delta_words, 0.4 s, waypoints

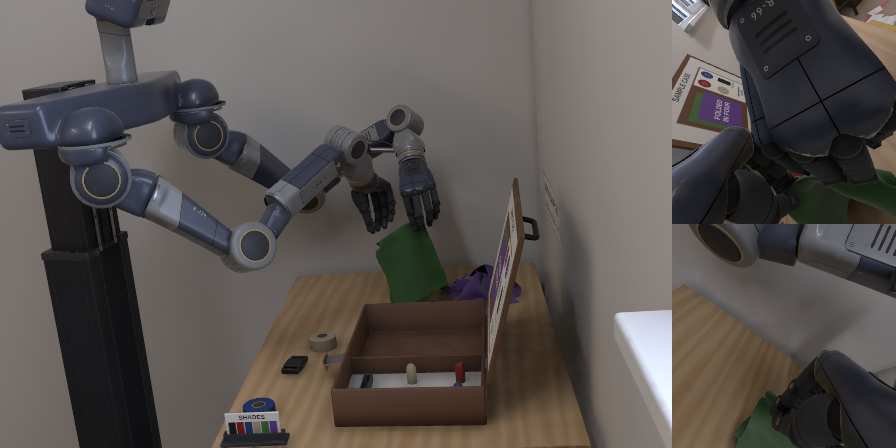R 27 506 1878, 10 99 -1, 27 -1 96, 0, tips 13 40 124, 21 48 125, 4 49 125, -12 51 122, -28 53 110. L 124 507 1863, 10 99 -1, 7 1 100, 1, tips 16 -36 125, 20 -52 126, 4 -51 126, -13 -47 122, -28 -49 109. Base. Camera 696, -3 25 97, 99 10 0

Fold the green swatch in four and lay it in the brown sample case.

R right 0t502503499i501502500m501500500r500500500l500500500 L right 0 close 1t502477491i500514494m500506497r500500500l500499500
